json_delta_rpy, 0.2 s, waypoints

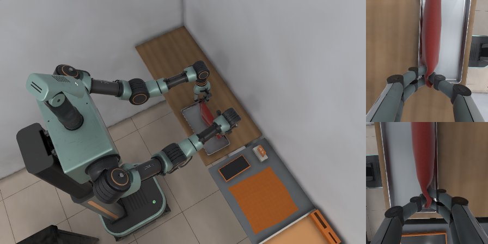R 626 -114 84, -2 16 -99, 100 0 -2, 0, tips 0 -7 146, 12 7 146, -12 7 147. L 631 84 105, -2 -16 -99, -100 1 2, 0, tips 0 10 146, 12 -6 147, -12 -6 146. Base. Camera 196 -561 1493, 18 38 -91, 87 -48 -3

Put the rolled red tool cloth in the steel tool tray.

{"right": {"position": {"x": -16.7, "y": -1.6, "z": -20.2}, "rotation": {"roll": -0.2, "pitch": 2.6, "yaw": 0.0}, "thumb": {"thumb_x": 0.0, "thumb_y": 11.9, "thumb_z": -5.4}, "index": {"index_x": 0.0, "index_y": -8.2, "index_z": -3.5}, "middle": {"middle_x": 0.0, "middle_y": -10.8, "middle_z": -4.6}}, "left": {"position": {"x": -8.2, "y": 1.4, "z": -26.3}, "rotation": {"roll": 0.0, "pitch": 0.1, "yaw": 0.5}, "thumb": {"thumb_x": 0.0, "thumb_y": -11.7, "thumb_z": -5.3}, "index": {"index_x": 0.0, "index_y": 9.4, "index_z": -4.2}, "middle": {"middle_x": 0.0, "middle_y": 7.7, "middle_z": -3.3}}, "base": {"forward": 0.1, "left": 0.0, "turn_left": 0.0}}
